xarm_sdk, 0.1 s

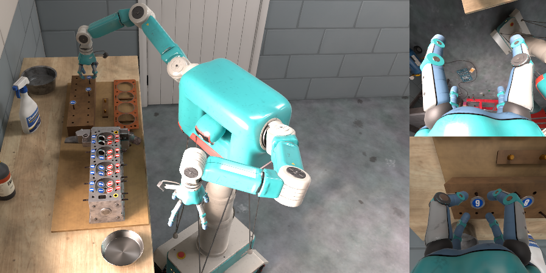R 214 -758 131, 1 0 -100, 98 20 1, 49, tips 0 -31 123, 31 0 123, 0 31 123, -31 0 123. L 460 277 311, 0 0 -100, 0 -100 0, 126, tips 0 73 123, 73 0 123, 0 -73 123, -73 0 123. Base. Camera 1070 910 1441, -52 -52 -68, -75 66 8
right.set_servo_cartesian([213.7, -758.0, 130.8, 179.2, 0.1, 101.8])
right.set_gripper_position(329)
right.move_thumb(0.0, -31.1, 122.9)
right.move_index(30.8, 0.0, 123.4)
right.move_middle(0.0, 31.1, 122.9)
right.move_ring(-30.9, 0.0, 123.0)
left.set_servo_cartesian([459.7, 277.5, 311.3, 180.0, 0.1, 0.1])
left.set_gripper_position(850)
left.move_thumb(0.0, 72.7, 123.1)
left.move_index(72.8, 0.0, 123.1)
left.move_middle(0.0, -72.8, 123.1)
left.move_ring(-72.8, 0.0, 123.1)
base.move(0.0, 0.0, 0.0)

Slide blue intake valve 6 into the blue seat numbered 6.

right.set_servo_cartesian([214.0, -757.9, 127.3, 179.2, 0.1, 101.7])
right.set_gripper_position(321)
right.move_thumb(0.0, -29.1, 122.9)
right.move_index(27.9, 0.0, 123.3)
right.move_middle(0.0, 29.2, 122.9)
right.move_ring(-28.4, 0.0, 123.0)
base.move(0.2, 0.0, 0.0)
